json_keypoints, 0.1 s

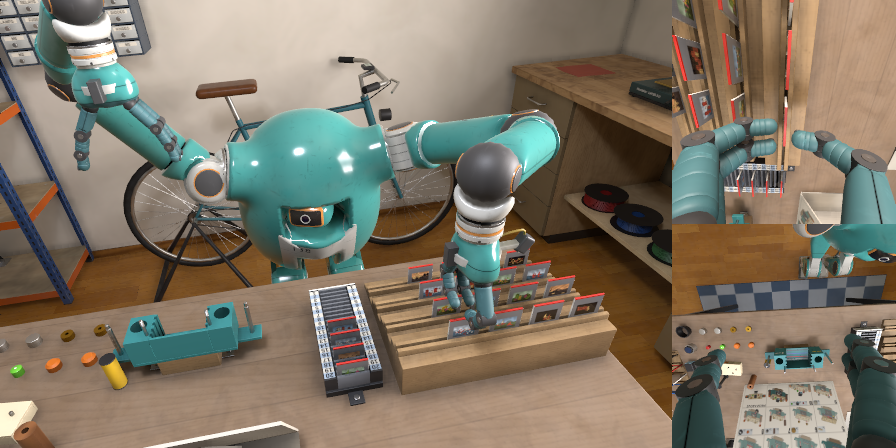R 311 -310 324, 0 0 -100, 0 100 0, 126, tips 0 -75 146, 12 74 147, -12 74 147. L 585 175 122, 0 -1 -100, 100 -1 0, 14, tips 0 16 129, 12 -15 131, -12 -15 131. Base. Camera 1010 -64 598, -83 11 -55, 17 98 -6
{"right": {"points": [311.3, -310.1, 444.1, 311.3, -383.2, 324.1, 311.4, -237.1, 324.1], "thumb": [0.0, -74.9, 145.6], "index": [11.5, 73.6, 146.7], "middle": [-11.5, 73.6, 146.7]}, "left": {"points": [585.5, 175.7, 242.0, 601.9, 175.0, 122.0, 568.2, 175.2, 122.1], "thumb": [0.0, 16.1, 128.9], "index": [11.5, -14.7, 130.7], "middle": [-11.5, -14.8, 130.8]}, "base": [0.0, 0.0, 0.000]}

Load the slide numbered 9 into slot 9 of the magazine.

{"right": {"points": [311.2, -310.2, 444.3, 311.3, -383.2, 324.3, 311.4, -237.1, 324.3]}, "left": {"points": [586.1, 174.9, 235.0, 599.8, 174.2, 115.0, 571.7, 174.4, 115.1], "thumb": [0.0, 12.1, 129.9], "index": [11.5, -10.7, 130.7], "middle": [-11.5, -10.8, 130.8]}}
